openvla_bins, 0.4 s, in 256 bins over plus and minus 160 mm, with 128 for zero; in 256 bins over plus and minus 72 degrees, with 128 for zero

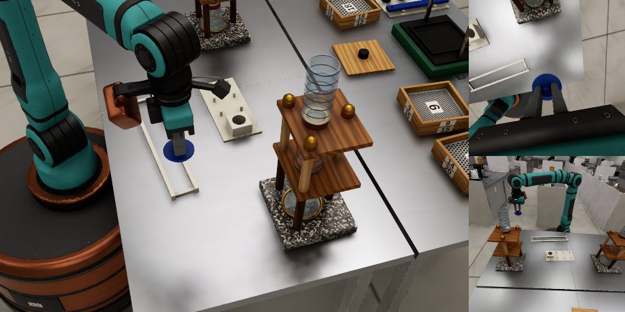R -105 -23 969, 0 67 74, 27 72 -64, 18. Base. Camera 1008, 0 -67 -75

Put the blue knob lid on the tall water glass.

168 78 86 128 128 128 20 128 128 128
